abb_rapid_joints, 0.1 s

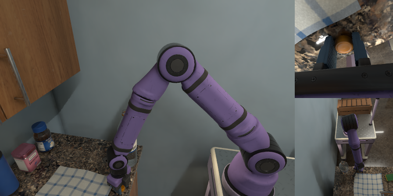R joints 0 41 12 117 -20 24 -130, 757 22 923, 0 0 -100, -38 -92 0, 31. Camera 552 465 1640, 17 -85 -49, -98 -19 0
MoveAbsJ [-0.3,41.2,12.1,116.6,-20.0,24.3,-129.8], vmax, fine, tool0;
g_MoveTo 30.5;

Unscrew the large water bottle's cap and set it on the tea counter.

MoveAbsJ [-0.3,41.4,12.1,116.6,-20.1,24.1,-129.8], vmax, fine, tool0;
g_MoveTo 46.5;
